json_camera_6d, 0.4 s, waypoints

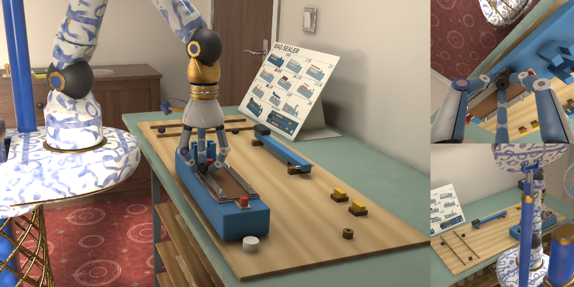R -27 45 1016, -2 95 32, 81 -17 56, 30, tips 0 -23 147, 20 12 146, -20 11 146. Base. Camera 470, 2 -95 -32
{"arm": {"position": [-0.027, 0.045, 1.016], "rotation": [-0.583, -0.272, 0.766, 0.812, -0.171, 0.558], "gripper": 0.030, "thumb": [0.000, -0.023, 0.147], "index": [0.020, 0.012, 0.146], "middle": [-0.020, 0.011, 0.146]}, "base": [0.000, 0.000, 0.000]}

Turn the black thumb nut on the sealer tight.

{"arm": {"position": [-0.028, 0.044, 1.016], "rotation": [-0.999, -0.032, 0.029, 0.038, -0.325, 0.945], "gripper": 0.026, "thumb": [0.000, -0.019, 0.147], "index": [0.018, 0.010, 0.146], "middle": [-0.017, 0.010, 0.147]}, "base": [0.000, 0.000, 0.000]}
